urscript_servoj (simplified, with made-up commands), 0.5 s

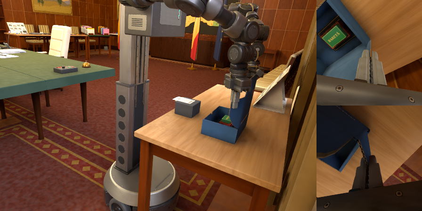R joints 87 21 -114 80 -60 1 -81, 582 -187 188, 4 7 -100, 78 -62 -1, 2. L joints 87 12 -115 79 -60 1 -70, 572 113 188, 5 -7 -100, 74 67 -1, 2. Torso joints 896. Base. Camera 772 -1060 469, -51 79 -35, 83 56 7
right: servoj([1.5208, 0.3675, -1.9893, 1.3944, -1.0525, 0.0239, -1.4217])
right: rq_move(250)
left: servoj([1.5228, 0.2146, -1.9997, 1.3763, -1.0489, 0.0167, -1.2266])
left: rq_move(250)
set_torso([0.896])
set_base([0.000, 0.000, 0.0000])

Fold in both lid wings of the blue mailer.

right: servoj([1.4509, 0.3414, -1.8486, 1.4823, -1.1865, -0.1584, -0.6452])
right: rq_move(254)
left: servoj([1.4518, 0.1651, -1.8598, 1.4064, -1.2002, -0.1438, -0.4805])
left: rq_move(254)
set_base([0.000, 0.000, -0.0001])
